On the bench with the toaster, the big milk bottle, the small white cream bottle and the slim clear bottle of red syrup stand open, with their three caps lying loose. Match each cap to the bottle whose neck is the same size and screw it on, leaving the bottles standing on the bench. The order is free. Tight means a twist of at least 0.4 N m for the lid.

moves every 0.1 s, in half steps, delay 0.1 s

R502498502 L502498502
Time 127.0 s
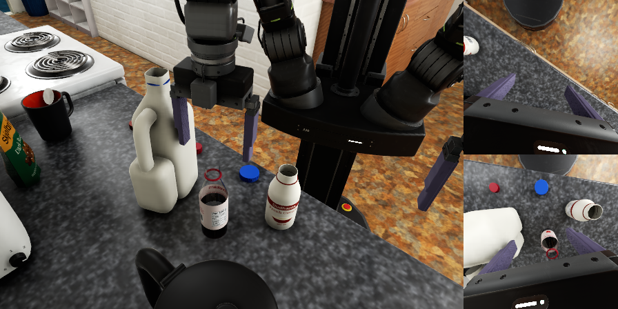C540 R493587357500600500593500463110e508513441 L586587321500600500593500463110e622511397

R502492502 L502492502
R500480502e500484498 L500480502e498484498
R500466502e500466498 L500466502e498466498
R502462502e498460498 L502462502e498460498
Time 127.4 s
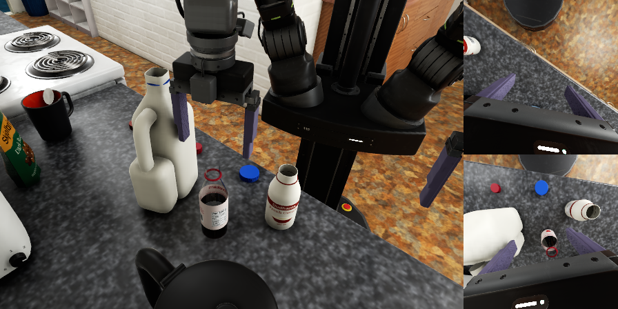C540 R493585357500600500593500463110e509512441 L586585321500600500593500463110e622510397

R502470502e498470498 L502470502e498468498
Re500486498 Le498486498
hold
R502498502
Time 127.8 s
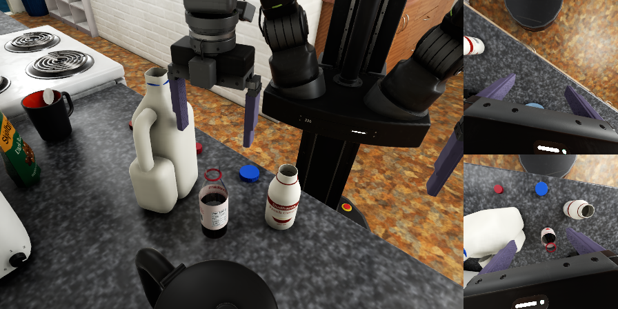C540 R493579357500600500593500463110e508505440 L586579321500600500593500463110e622503397

R502496502
hold
R501500504500500500460 L500498502498500500474
R508508513502496498460 L493502507492494503500
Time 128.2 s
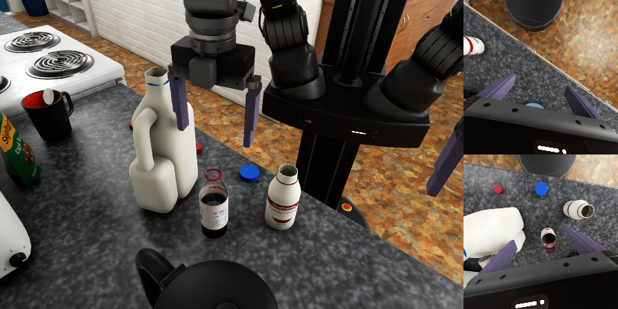C540 R493579357500600500593500463110e509505440 L586579321500600500593500463110e622503397

R518520529506490497460 L484508512483488508500
R535538553511480495500 L471518516468478512500
R550554576515474492463 L460526525456470514500
R558564589518470488500 L450522541451476515500
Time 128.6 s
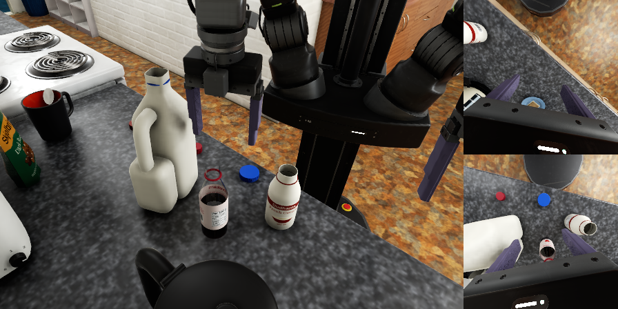C540 R499586365503600507596499474088e509504443 L581583323495598482597500476087e627499404

R560568591518468484500 L444512557449490515500
R562570591517466482500 L439502572450506513500
R562570591515466480500 L436496584451520507500
R562566591515468480500 L437494588453524504500
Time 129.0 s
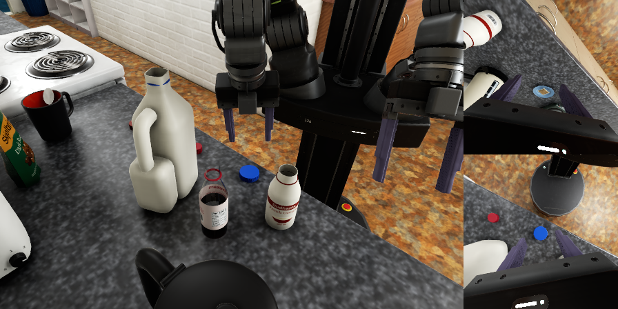C540 R511599383510598519599491495064e508502449 L570585334487586450598503480084e640495417

R556564589513470478500 L438498586455522504500
R530548575505474478500 L433514574459516506500
R494524558496480483500 L429534559464510509500
R447492533487488490500 L427554546472504512500
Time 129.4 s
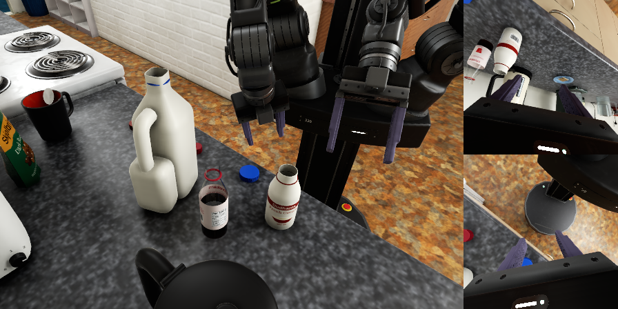C540 R522613401519593530596475516064e507502451 L556586352475564427593496464084e639494421

R410468512480494495500 L426566536476502515500
R389456503478496501500 L429570533478500513500e329534541
R383452500477496507500 L435568531480500513500
R383450500478496511500 L452552524486500512500
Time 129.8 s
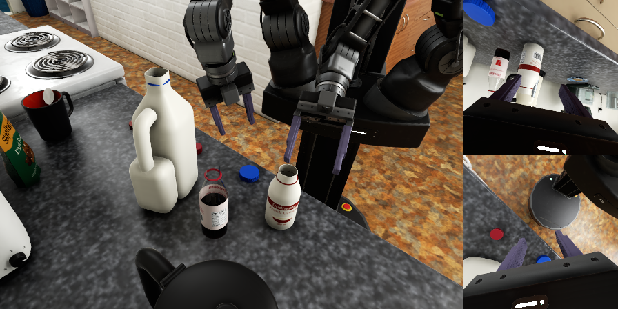C540 R501607406521596517593475527064e506500463 L537602362468544416593497463084e605497428

R383452500480494513500 L470534514491500509500
R386462508484486514500 L487514506
R390478519488474514500
R396504534490454511500 L502498500
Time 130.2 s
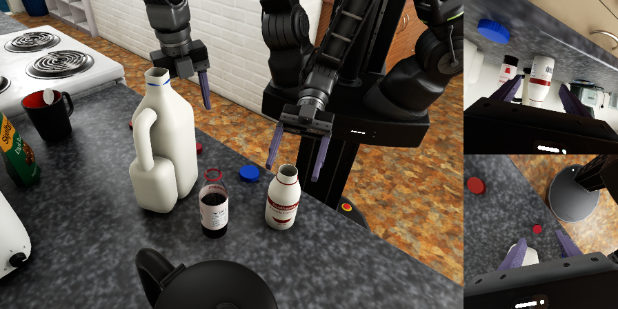C540 R475598407511599504592488538064e507499471 L531609365466537414593500463084e587506433

R400530551491436509500
R403546561493426507500
R406550564493422507500
R411550560495422507500
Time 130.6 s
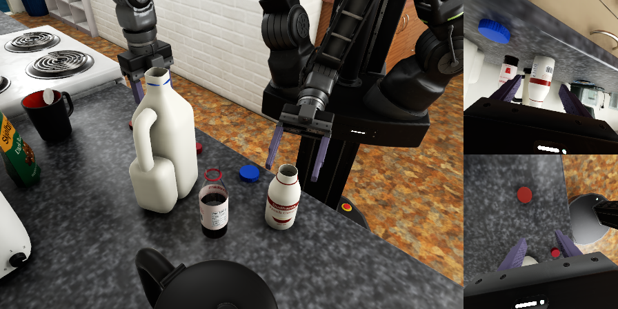C540 R452605418505600501564496577064e504500471 L531609365466537414593500463084e587506433

R417548557497426508500
R435536544497444506500
R459524531497462504500
R482510516499480504500
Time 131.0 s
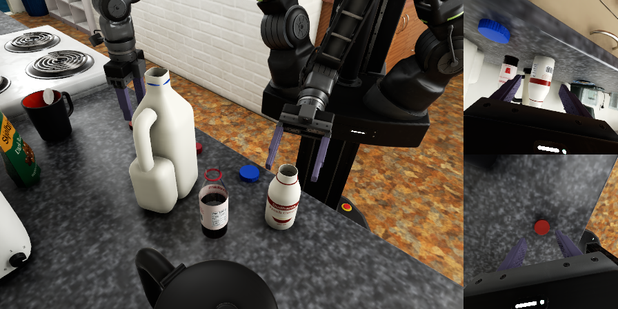C540 R436615430501600500521500598064e498504468 L531609365466537414593500463084e587506433

R495502503
hold
R504498501500500500500
hold
hold
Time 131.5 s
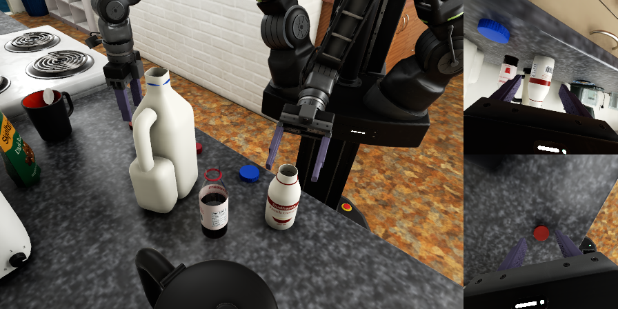C540 R434616431500600500515500599064e497505468 L531609365466537414593500463084e588506433

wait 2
R506496501 L504498503
hold
L504496501
hold
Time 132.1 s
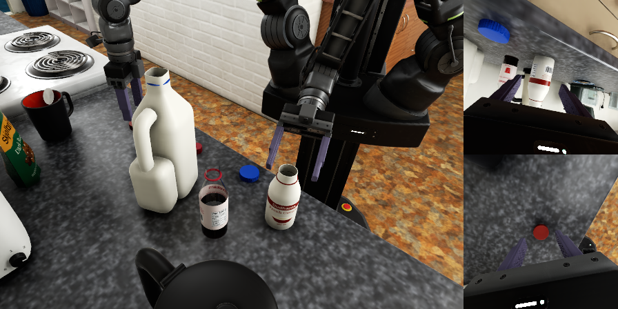C540 R435615431500600500515500599064e497504468 L531608365466537414593500463084e588506433

hold
R500506500500500500491 L499504492500500500494
R500518502 L495508479
R500530502 L489510462
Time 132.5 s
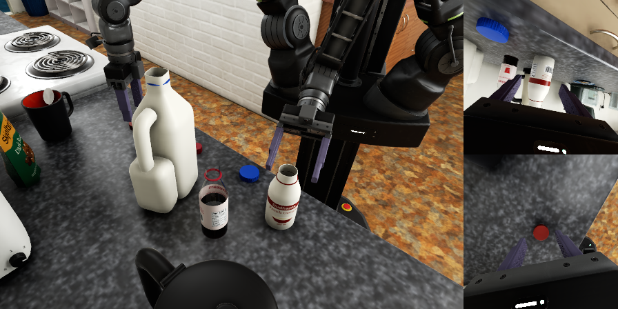C540 R434617431500600500515500599064e497505468 L531609364466538414593500463084e587506432

R500538502 L483510451
R502538502 L481510447e479518479
R502532502 L483510449e480518481
R502518502 L487508462
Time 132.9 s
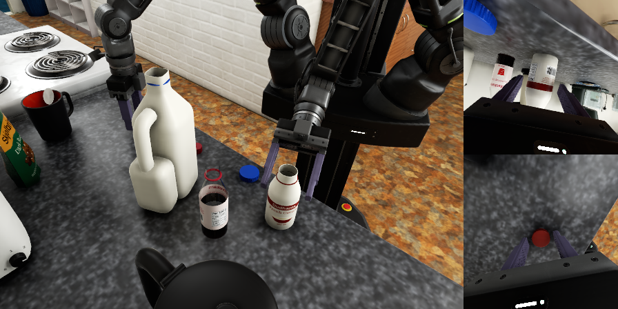C540 R434625431500600500515500599055e494507465 L527612353466537414593500464078e583509428

R504508501500500500475 L493502475500500502475
R502502500 L499500490
hold
hold
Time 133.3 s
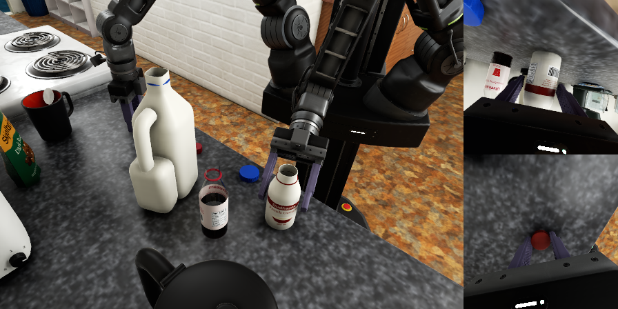C540 R434627431500600500515500599039e493508464 L525613348466537414593500464072e581511425

hold
hold
R504496501
R504488501 L502496502
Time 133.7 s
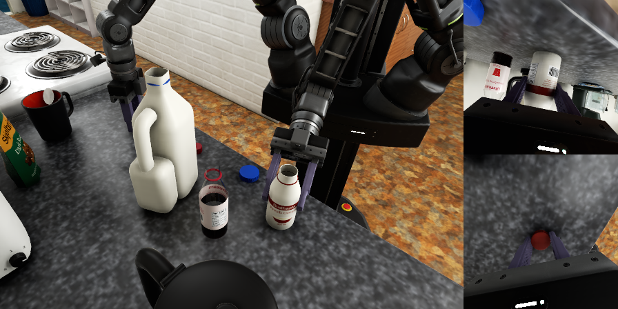C540 R434627431500600500515500599038e493508464 L525613348466537414593500463056e581511425

R504476501 L503492506
R517462494500496502500 L509488521
R536452485500492502500 L517488539
R565452471497484504500 L523492554
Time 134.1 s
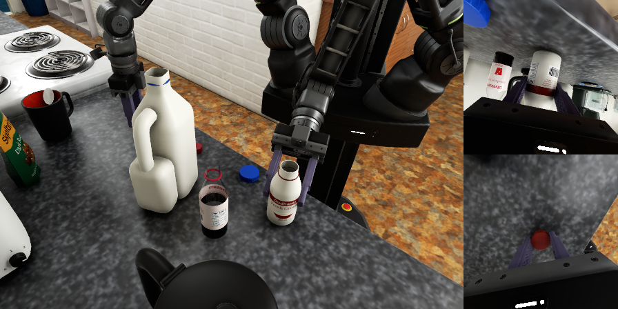C540 R435623430500600500514500599038e495506466 L526612350466538414593500463056e582510425

R586456459497476504500 L525496556e506492531
R599460453497474504500 L518502543e500498526
R604462452497472504500 L511506526e496502516
R608464450497468504500 L506508513
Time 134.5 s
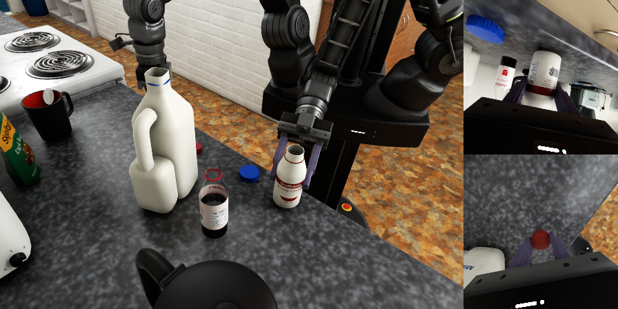C540 R452613422496600498498502600038e506500474 L530611361466537414593500463056e584508431

R610464451497464504500 L503504505
R610464453498460502500
R609464455498458500500
R612466453498458500500
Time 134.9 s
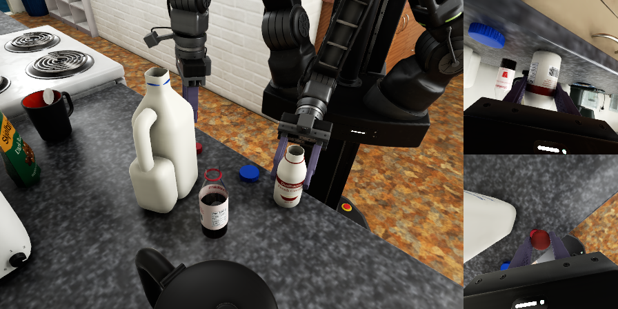C540 R478604409494600494467503594038e513497481 L530613362466537414593500464056e583509432

R612466451496458499500
R608466446496460499500
R603466440496464499500
R597466429496472499500
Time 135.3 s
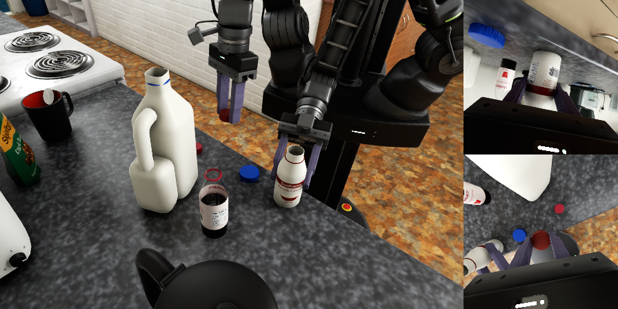C540 R502597398495599490440505580038e516497482 L530613362466537414593500464056e583509432

R590466420494478499500
R588468415492480499500
R586468415492482499500
R573474423494484499500
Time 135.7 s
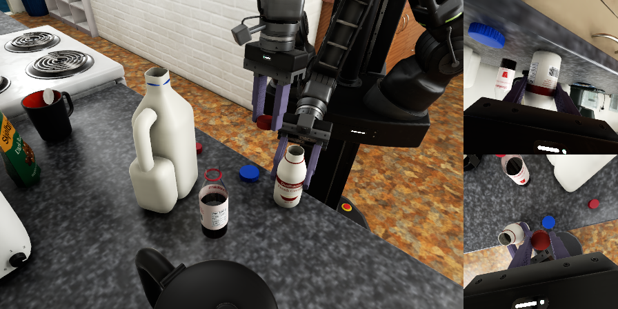C540 R521590380497599486427507568038e513497471 L530613362466537414593500464056e583509432

R558484433494488497500
R537494455496492497500
R518498474
hold
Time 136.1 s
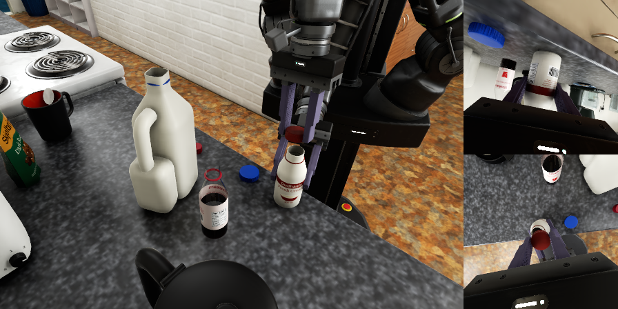C540 R531587367499599483422510562038e512498459 L530613362466537414593500463056e583509432

R502500500
hold
hold
hold
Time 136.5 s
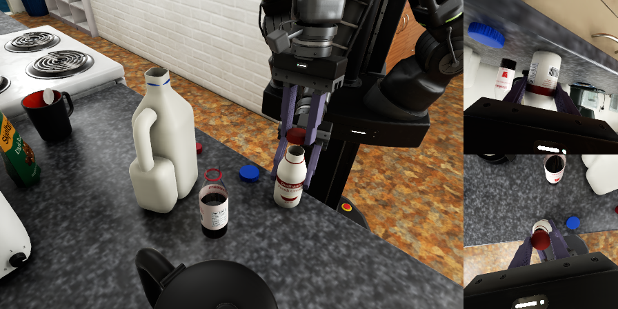C540 R532587367499599483422510562038e512498457 L530613362466537414593500464056e583509432

hold
hold
R502498502
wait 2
R502508500
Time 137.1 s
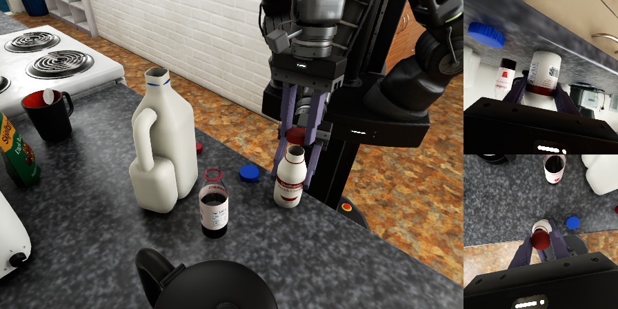C540 R531587367499599483422510562038e512498457 L530613362466537414593500464056e583509432

R502518498500498502500
R503522496
R505520497502500500500
R503512496
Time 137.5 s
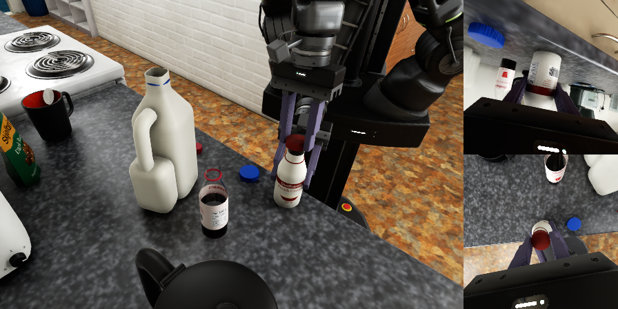C540 R532591366499599484422509561038e512499456 L530613362466537414593500464056e583509432

R503504496502500500500
R502504498506500499500
R502504500512500500500
R502506500514500500500
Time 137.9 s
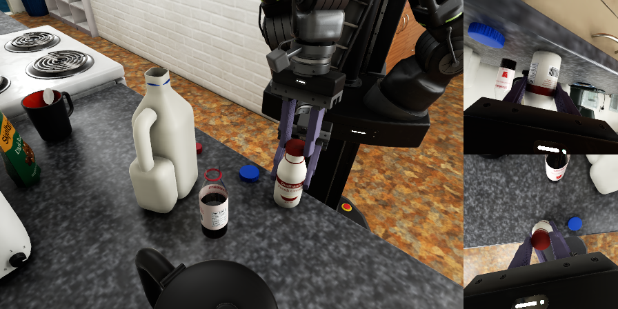C540 R531593365499599488422507562038e512500452 L530613362466537414593500463056e583509432

R504508503514500500500
R502508502512500500500
R502506502510504499500
R502502502506522499500
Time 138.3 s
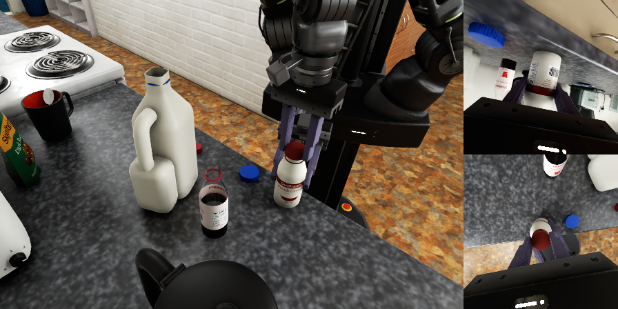C540 R532595365500600498422501563038e511502445 L530613362466537414593500463056e583509432

R502500500500544500500
R502500502500570500500
R502500502500592500500
R502500502500600498500
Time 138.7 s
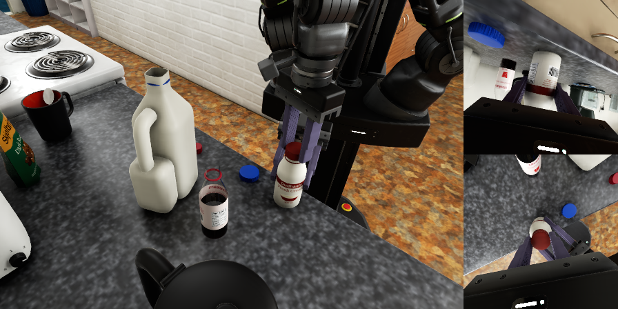C540 R532595365500600499454501589038e512502444 L530613362466538414593500463056e583509432

R502500502500600498500
R502500502500600500500
R502500502500602500500
R502500500500602498500
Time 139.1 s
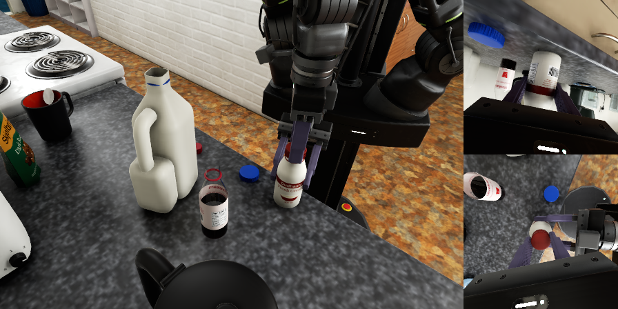C540 R532595365499600499529501596038e514501444 L530613362466537414593500463056e583509432

R502500500500600498500
R502500502500600500500
R502500502500602500500
R502500502500602500500
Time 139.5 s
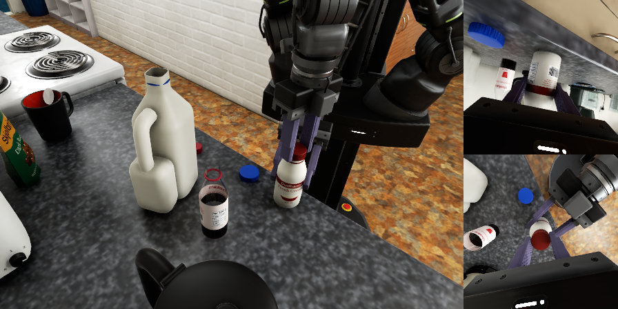C540 R532595365500600499587501548038e517501444 L530613362466537414593500463056e583509432

R502500502500600500500
R502500502500600500500
R502500502500602500500
R502500502500602500500
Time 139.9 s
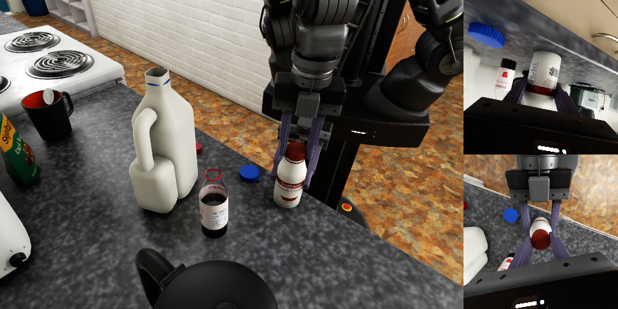C540 R532595365500600500596500473038e519500444 L530613362466537414593500463056e583509432

R502500502500600500500
R502500502500600500500
R502500502500602500500
R502500502500602500500
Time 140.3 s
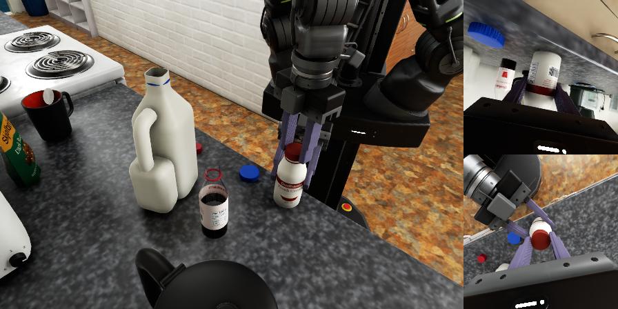C540 R532596365500600500559500419038e521499444 L530613362466538414593500463056e583509432

R502500502500600500500
R502500502500596500500
R502500502500590500500
R502500502500576500500
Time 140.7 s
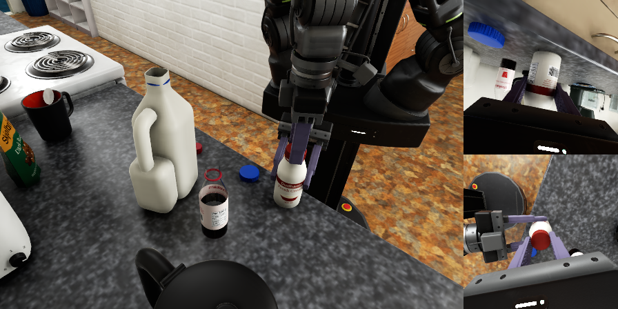C540 R532596365500600499478499402038e524499444 L530613362466538414593500463056e583509432

R502500502500562500500
R502500502500554500500
R502500500500548500500
R502500500500538500500
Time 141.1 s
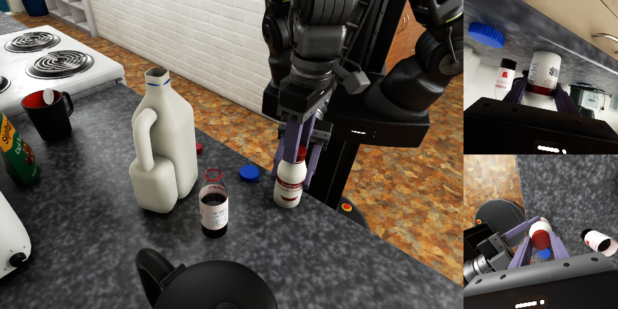C540 R532596365500600499437499423038e525498445 L530613362466538414593500463056e583509432

R502500500500530500500
R502500500500520500500
hold
R500500498498510502500
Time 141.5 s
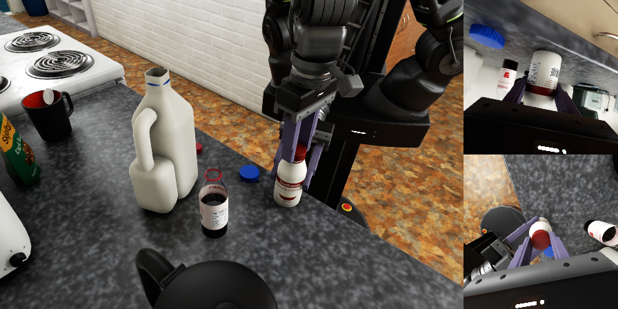C540 R532596365500600500427500432038e526498444 L530613362463538415592500460056e584508431

hold
hold
R500500498498508500522 L504500503500492500522
hold
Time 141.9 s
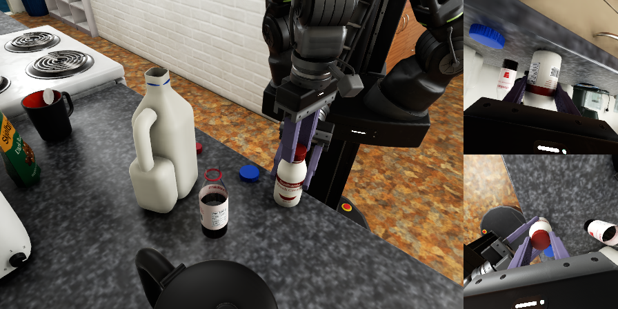C540 R532596365500600500426500433038e526498444 L530613362463537415592500460056e584508431

hold
hold
hold
L502498500
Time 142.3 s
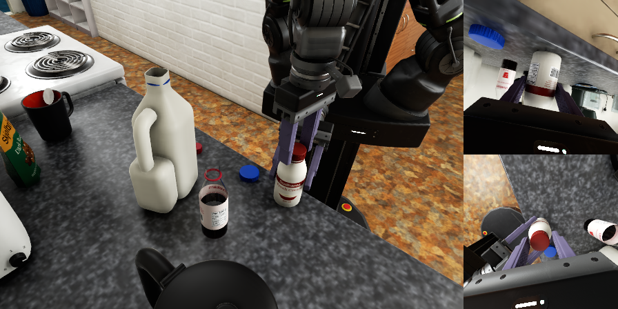C540 R531596365500600500425500434055e526498444 L530613362465538414593500462067e584509432

hold
hold
R502496502 L501498504
R499486504500496500500 L506496515
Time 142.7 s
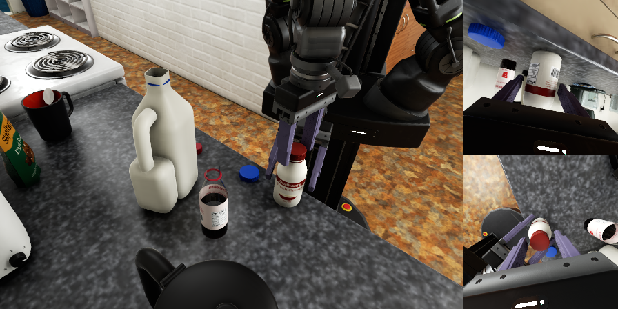C540 R531596365500600499424500435060e526498444 L530613362466538414593500463078e583509432

R493472509498492502540 L512494532
R477464519492476503540 L513494552504502499500
R457464532488460502540 L507494568511506495493
R439472544483444506540 L481496564522512489500
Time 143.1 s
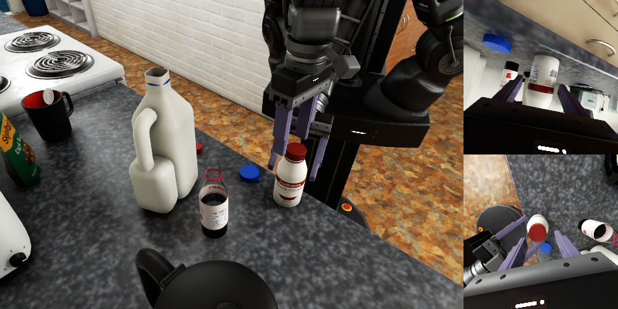C540 R529591367499600496430497429061e524497450 L532612369465539415593500463078e586507434

R428480551481434509540 L452502554535520483500
R424486554482430514500 L433504545543524478500
R426490554481430518500 L428502538544526476500
R426496552481432522500 L439498530533524482500
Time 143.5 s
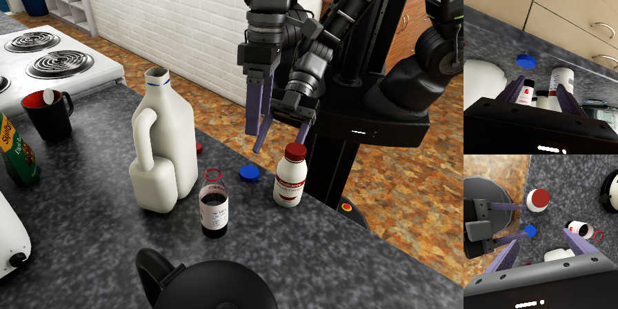C540 R514586378498598482471482406097e513497471 L524612381462561431587499451071e597501430

R424500552482432526500 L461498519522516489500
R424504554484434528500 L483498510511508493500
R426506554484436530500e472552601
R426508554485436534500e474562601
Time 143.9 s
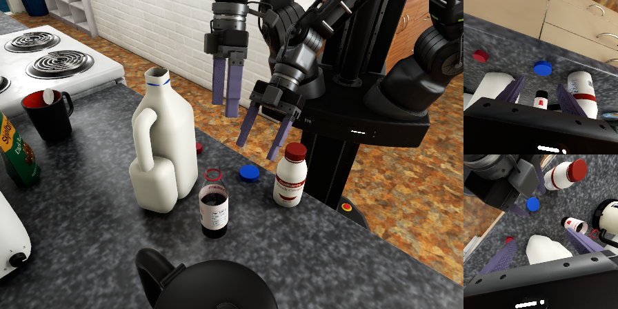C540 R496586389494594465525468409110e506504495 L514612386462576448580500441071e599500424

R426512552487436539500e483568597
R426518552488440541500e492574590
R426522552488442543500 Le499500506
R428524551490444545500
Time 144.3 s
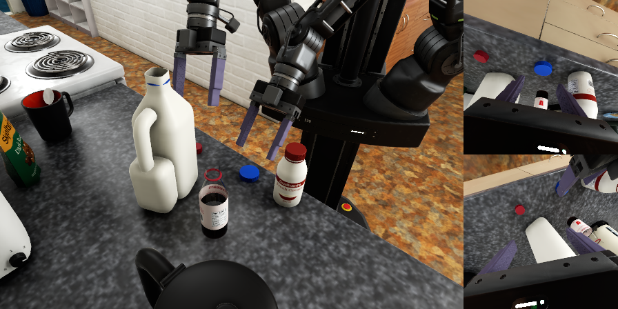C540 R480590401489586451572473437110e502519517 L514612386462576448580500440071e599500424

R435522547490450543500
R451516536493464533500
R469510522497478524500
R486504510500490512500
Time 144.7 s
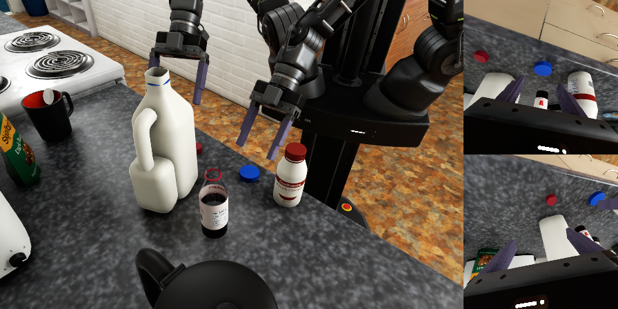C540 R465595412485578439596497471110e503538532 L514612386462576448580500440071e599500424

R497500504501498504500
hold
hold
hold
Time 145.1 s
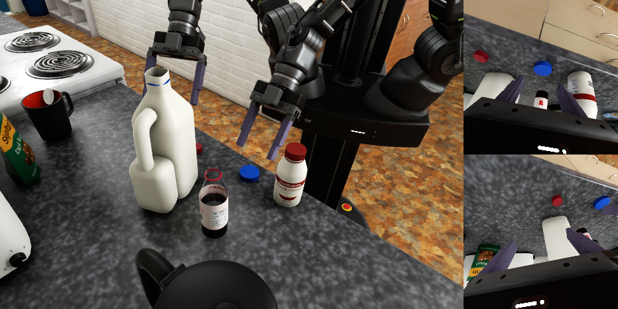C540 R463595413483577439597500474110e504540533 L514612386462576448580500440071e599500424

hold
R502498498
R503498496
hold
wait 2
